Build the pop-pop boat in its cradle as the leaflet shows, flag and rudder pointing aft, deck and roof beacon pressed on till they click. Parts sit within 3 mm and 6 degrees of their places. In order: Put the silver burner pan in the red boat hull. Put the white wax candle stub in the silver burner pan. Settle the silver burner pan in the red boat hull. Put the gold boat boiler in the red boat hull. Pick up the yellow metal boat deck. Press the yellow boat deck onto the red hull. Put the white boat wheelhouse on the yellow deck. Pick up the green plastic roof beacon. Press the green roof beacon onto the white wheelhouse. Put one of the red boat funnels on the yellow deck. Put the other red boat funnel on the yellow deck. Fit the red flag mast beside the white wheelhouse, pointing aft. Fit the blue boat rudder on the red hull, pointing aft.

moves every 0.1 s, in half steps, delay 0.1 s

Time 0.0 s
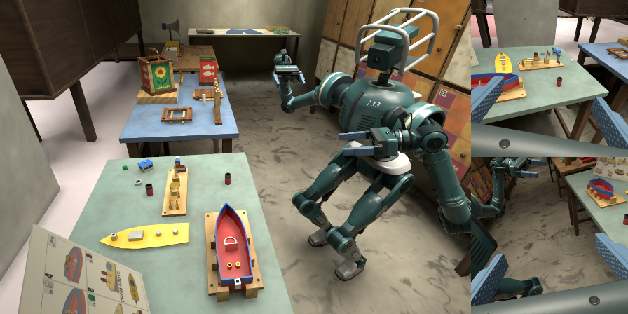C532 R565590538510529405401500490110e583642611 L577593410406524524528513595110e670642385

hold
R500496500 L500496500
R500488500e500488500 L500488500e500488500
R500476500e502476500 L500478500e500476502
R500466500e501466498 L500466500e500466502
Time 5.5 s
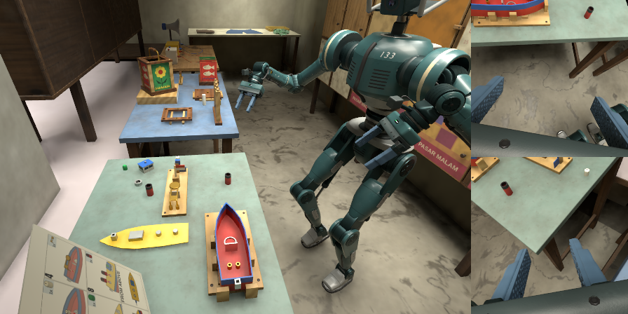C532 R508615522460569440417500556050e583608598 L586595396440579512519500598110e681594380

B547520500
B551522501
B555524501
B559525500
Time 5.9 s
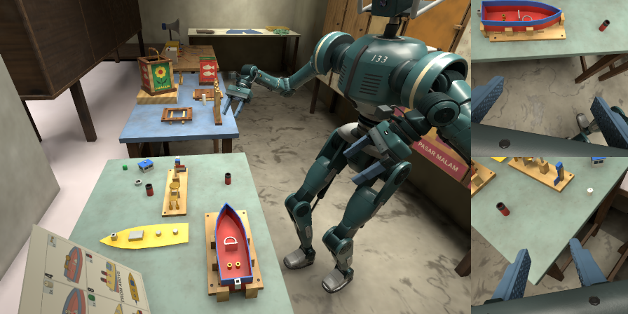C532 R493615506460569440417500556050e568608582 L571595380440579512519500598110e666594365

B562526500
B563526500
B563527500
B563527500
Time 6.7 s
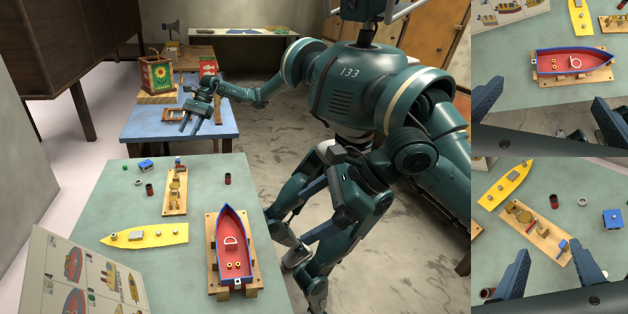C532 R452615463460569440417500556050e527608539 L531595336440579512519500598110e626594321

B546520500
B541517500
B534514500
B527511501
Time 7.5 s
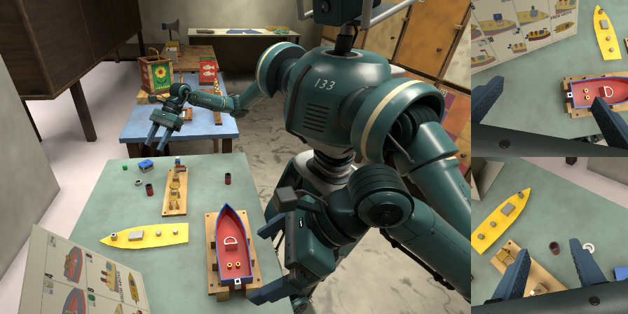C532 R430615439460569440417500556050e504608515 L509595312440579512519500598110e604594297

hold
hold
hold
R480526501503508497500
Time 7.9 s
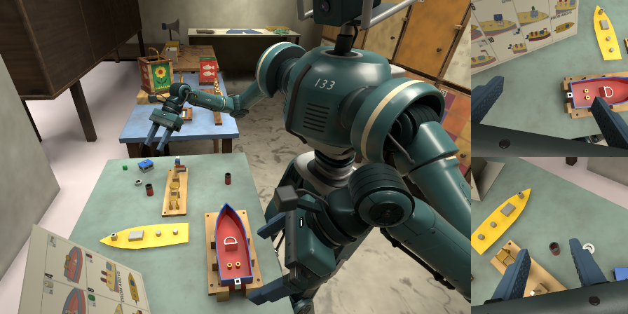C532 R430615439460569440417500556050e505608515 L509595313440579512519500598110e604594298

R460554504509514494500
R448570504511520493500
R442578506513522493500
R440580506512524491500
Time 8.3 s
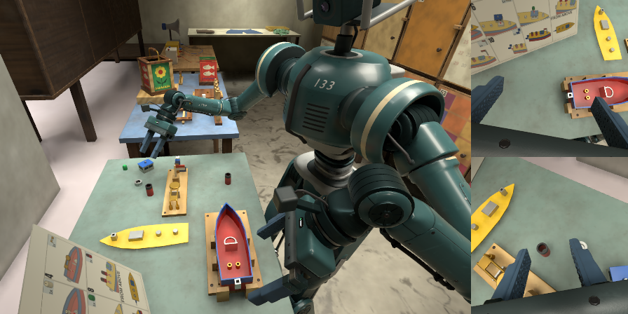C532 R422625439457574447423501563050e502610511 L509595313440579512519500598110e604594297

R440578508512524491500
R450568506510520491500
R460552505507516494500
R478528503
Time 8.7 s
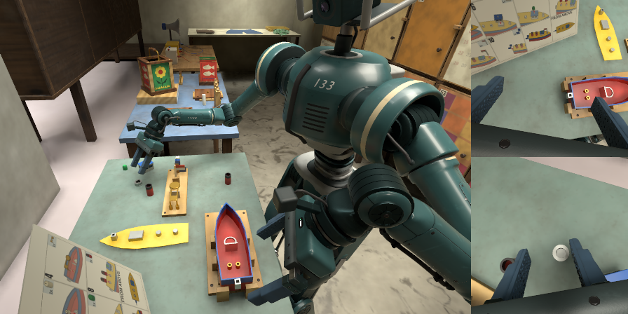C532 R410642440456581461434500575050e496612502 L509595313440579512519500598110e604594297

hold
hold
hold
R502524501501502498494
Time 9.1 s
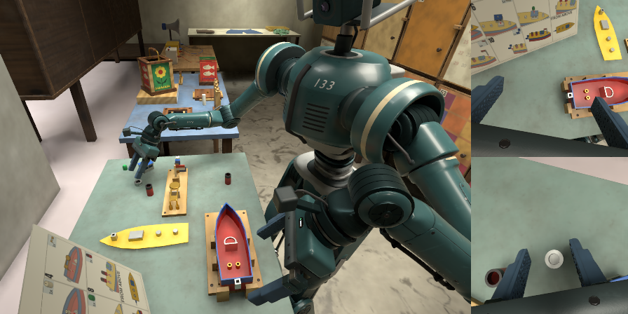C532 R407645441455582464437500578050e495613499 L509595313440579512519500598110e604594297

R503546503e512514491
R503546503500500500500e514516490
R502532501
R502520500
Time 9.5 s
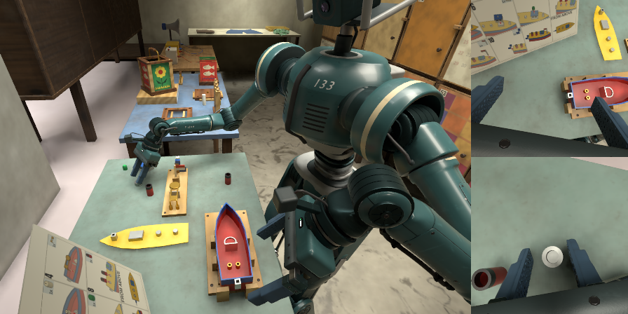C532 R407652441456582464437500578044e497615498 L509595313440579512519500598110e604594297

R500510500
hold
R500502500
R500500500500500500460
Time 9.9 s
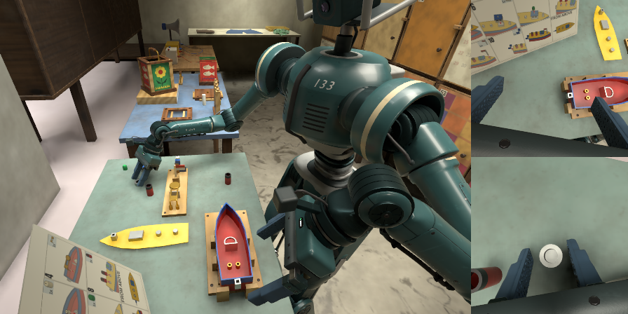C532 R407655441455582464437500578044e497616497 L509595313440579512519500598110e604594297

R500500500500500500460
R500500500500500500460
R500500500500500500466
hold
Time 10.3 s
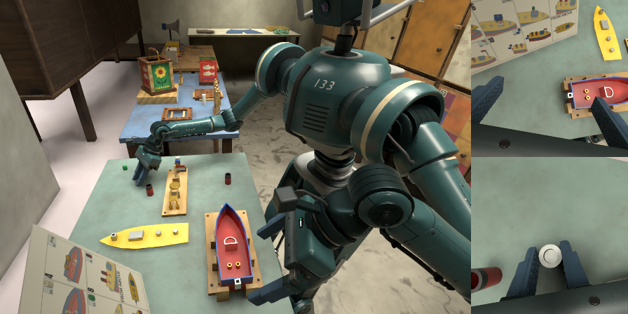C532 R407655441455582464437500578027e497616497 L509595313440579512519500598110e604594297

hold
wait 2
R503470497500494500500
R510438491500488500500
R524420480500482500500
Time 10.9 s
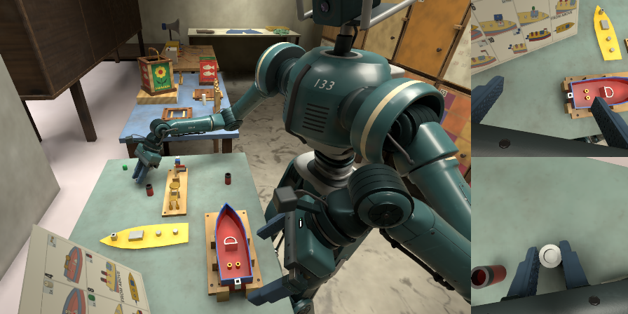C532 R408651441456582463435500576027e497615498 L509595313440579512519500598110e604594297

R539420466500478498500
R556434451500478498500
R570450440500476500500
R577466434500476500500e504508491
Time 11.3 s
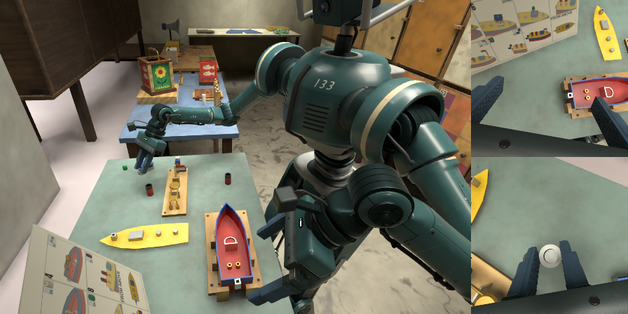C532 R418635432463582457424500565027e494611501 L509595313440579512519500598110e604594297

R581476433500476498500e504514485
R582484431500476498500e504514481
R580488431500478498500
R582490431500478498500
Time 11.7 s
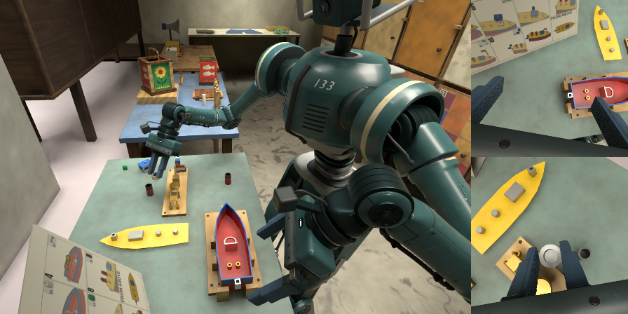C532 R436630417471582451413500550027e495614499 L509595313440579512519500598110e604594297

R582494431500476500500
R583496433498476500500
R583496433498476500500
R583498433500476500500e503518454
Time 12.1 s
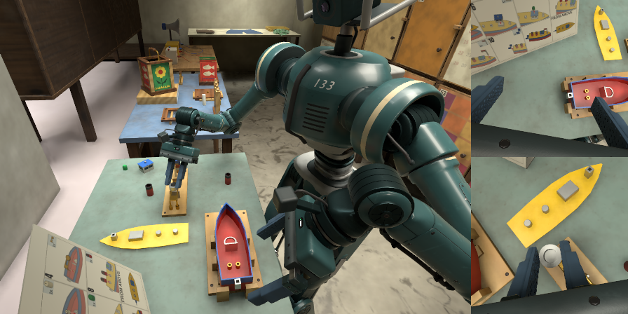C532 R454629402480582446406500534027e495616493 L509595313440579512519500598110e604594297

R582500431500476498500
R583500433500478498500
R583502433500478500500
R583504433500476500500
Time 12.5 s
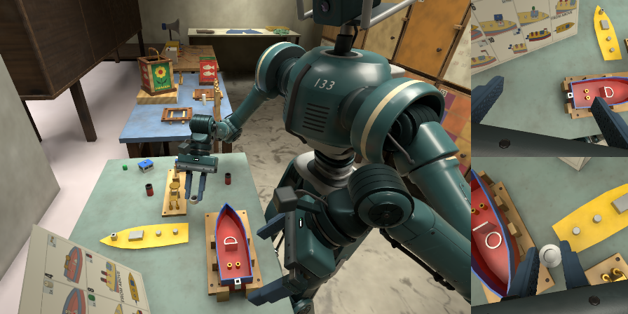C532 R472629387490582444401500517027e496620482 L509595313440579512519500598110e604594297

R583506435500476500500
R583512435500476500500e515514443
R580520438500478500500e520514446
R566530449500480498500e520512462
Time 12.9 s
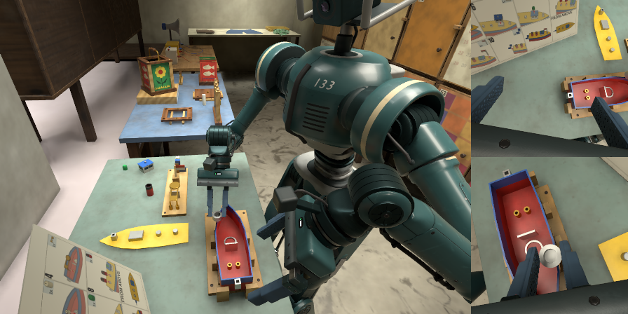C532 R491631372501582443400500499027e497623470 L509595313440579512519500598110e604594297

R547534464498484499500
R524522482498490500500
R507506494
R500500500
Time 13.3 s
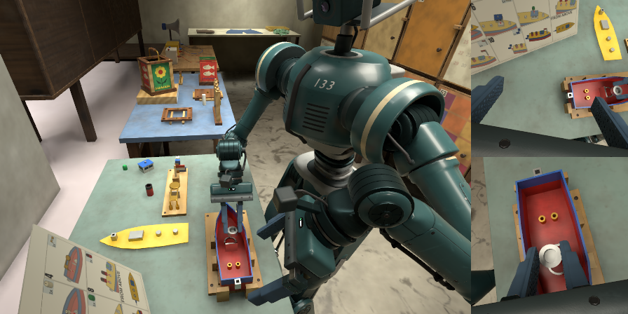C532 R499636366506582443401500489027e500625464 L509595313440579512519500598110e604594297

hold
R499502502
R495514512
R492526518
R495532514
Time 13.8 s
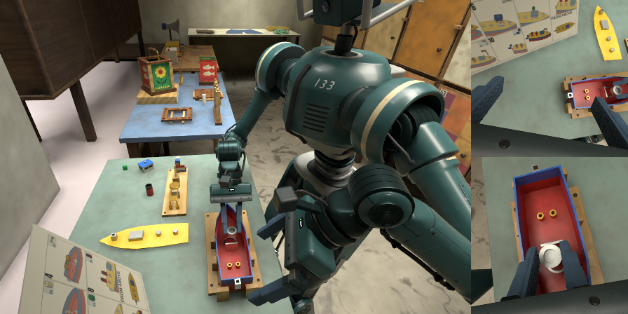C532 R499638367506582443401500489027e501625466 L509595312440579512519500598110e604594297

R497534505
R500534500
R500532502
R500520502
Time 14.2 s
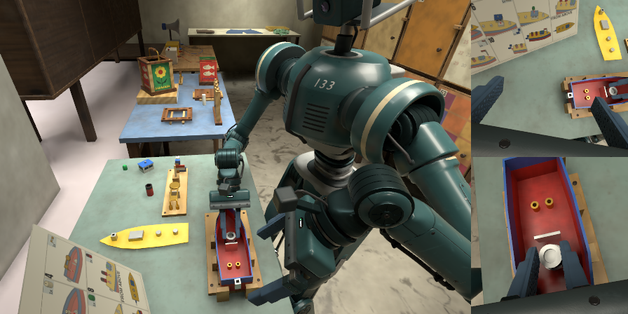C532 R498646368506582443401500489027e502626470 L509595313440579512519500598110e604594297

hold
hold
hold
R500502498
R498506499
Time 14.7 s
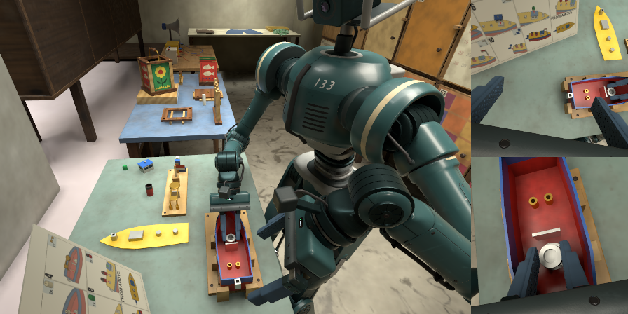C532 R498648368506582443401500489027e503626471 L509595313440579512519500598110e604594297

R498510500
R500512500
R500508500
hold
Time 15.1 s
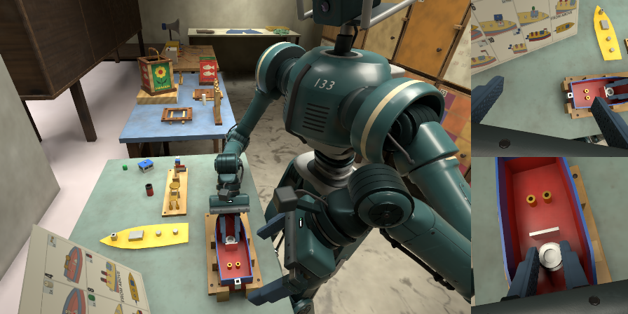C532 R498649368506582443401500489027e503626471 L509595313440579512519500598110e604594297

hold
hold
R500500500502500500510
R500500500502500500507
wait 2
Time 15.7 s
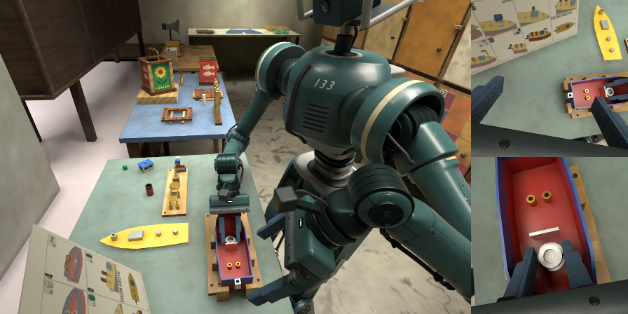C532 R498649368506582443401500489034e503626471 L509595313440579512519500598110e604594297

R500496500
R500476500
R500456500
R500450498
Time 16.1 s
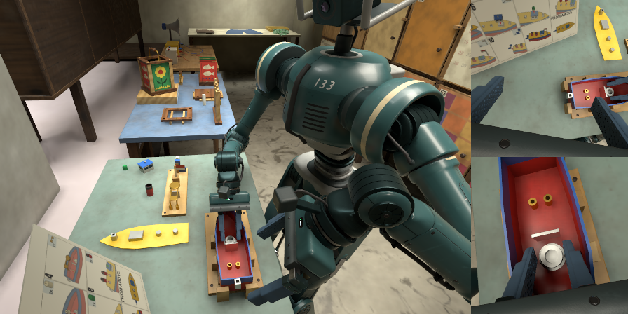C532 R498646368506582443401500489034e503626470 L509595313440579512519500598110e604594297

R500454498e492496483
R500472500
R500492500
hold
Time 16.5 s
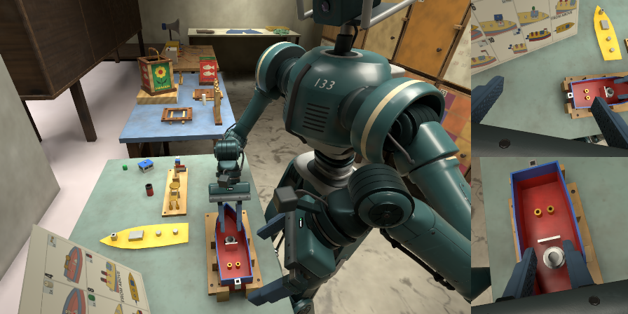C532 R498638368506582443401500489034e500625467 L509595313440579512519500598110e604594297

hold
R492472516500508500504
R480446536500518500500
R467444557498524500500
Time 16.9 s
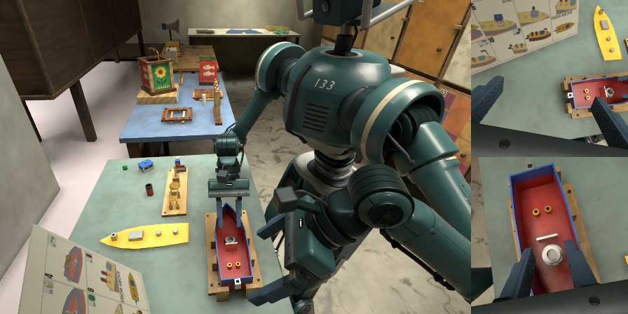C532 R496634371504582443400500493038e500624467 L509595312440579512519500598110e604594297

R457456576500526500500
R453470587500528498500e503496565
R450480590500528498500e512494575
R448488593500526500500e514488583
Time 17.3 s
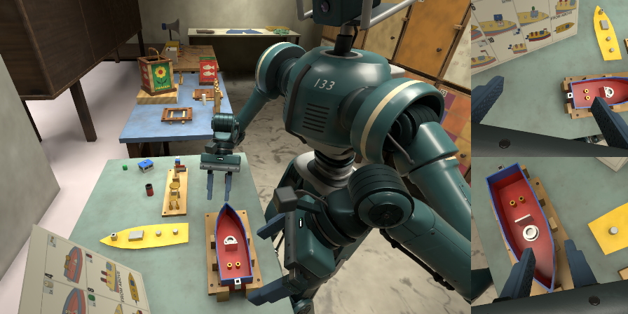C532 R487625388493582443401501514038e499623478 L509595313440579512519500598110e604594297

R451494594500526500500
R451496594500526500500
R449496595502526500500
R449498595502526500500e532468583
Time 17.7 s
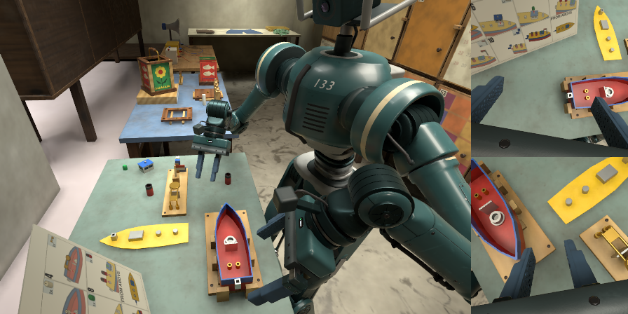C532 R476623409481582445406500533038e503619498 L509595313440579512519500598110e604594297

R449502595500526500500e543468578
R451502594500526500500e546466573
R451504596500526500500e547464567
R451504596500526500500e550470554
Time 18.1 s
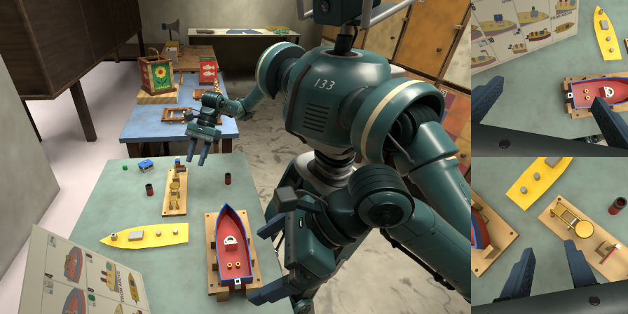C532 R465623430471582450414501551038e511611515 L509595313440579512519500598110e604594297

R449506597502528500500e551478541
R449508597502528501500e550484527
R451510594500526502500e548492519
R453514594500526500500e542498511
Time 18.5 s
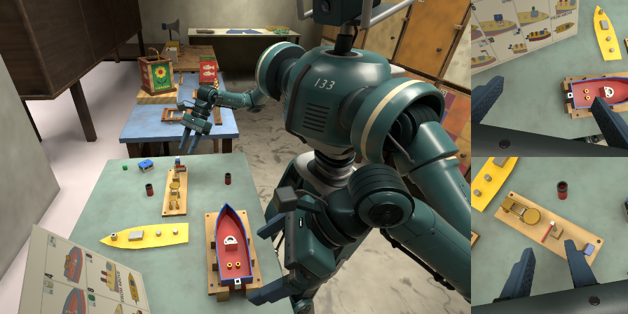C532 R454625451462582457426500567038e523606525 L509595313440579512519500598110e604594297

R451518596502528500500e534502504
R453524594502528500500
R454534589500526500500
R460552582500526500500
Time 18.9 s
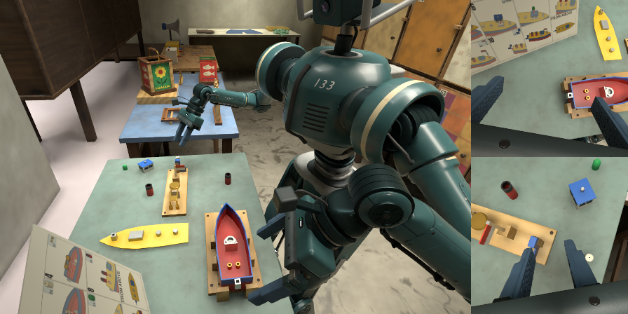C532 R444629472454582466441501581038e530606526 L509595313440579512519500598110e604594297

R467566568502526500500
R476570547502524501500
R487560524500518502500
R496536509500510500500
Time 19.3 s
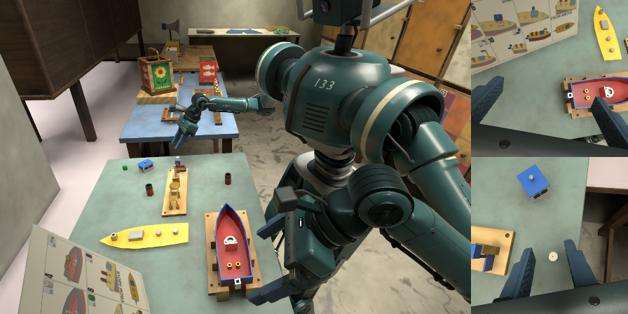C532 R437643485448582475457501590038e535609524 L509595313440579512519500598110e604594297

R499512502
hold
hold
R502520491502500501494
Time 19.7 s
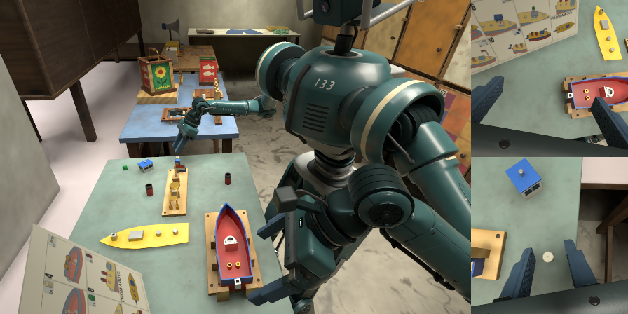C532 R437646486448582476459501591038e536611522 L509595313440579512519500598110e604594297

R503540485
R502538489
R501528496
R502518500
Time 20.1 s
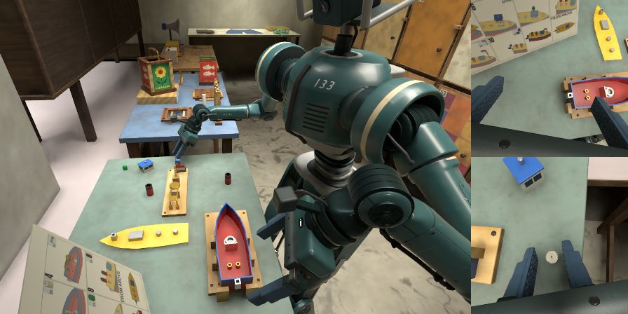C532 R437652484447582477459500591032e537613520 L509595313440579512519500598110e604594297

R502510500
R500504500
hold
hold
